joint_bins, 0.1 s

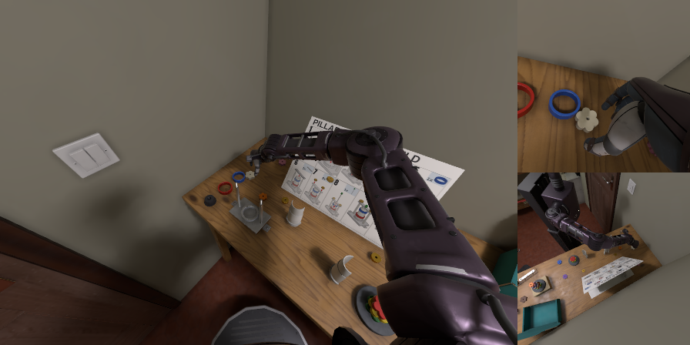R joints 92 22 -119 72 -105 30 -123, 633 -33 71, -5 18 -98, 98 22 -1, 31, tips 12 9 104, 13 69 105, 5 36 62, -9 33 56, -18 33 50. Torso joints 689. Base. Camera 132 -9 571, 69 -6 -72, -9 -100 0

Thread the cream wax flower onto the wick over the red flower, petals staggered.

125 125 129 123 131 127 123 98 128 128 128 128 128 128 128 128 128 128 128 128 128 128 128 128 128 128 128
